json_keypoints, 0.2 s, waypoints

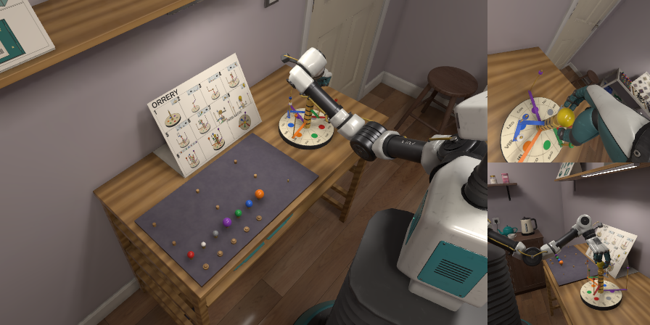R 512 -556 996, 0 0 -100, 1 -100 0, 43, tips 15 17 125, 24 75 126, 7 75 126, -10 42 58, -22 41 52. Base. Camera 185 590 1902, 32 -59 -75, -88 -48 0
{"arm": {"points": [512.6, -555.6, 1116.0, 511.6, -524.3, 995.9, 512.4, -587.2, 996.0], "thumb": [14.6, 17.2, 124.7], "index": [24.2, 75.1, 125.6], "middle": [6.6, 75.2, 125.7], "ring": [-10.3, 41.9, 57.8], "little": [-22.1, 40.8, 52.3]}, "base": [0.0, 0.0, 0.000]}

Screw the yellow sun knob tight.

{"arm": {"points": [513.1, -555.8, 1115.9, 497.8, -528.6, 995.9, 527.3, -583.5, 995.9], "thumb": [14.6, 17.9, 124.7], "index": [24.3, 74.7, 125.6], "ring": [-10.4, 40.9, 64.8], "little": [-21.1, 38.8, 58.3]}, "base": [0.1, 0.0, 0.000]}
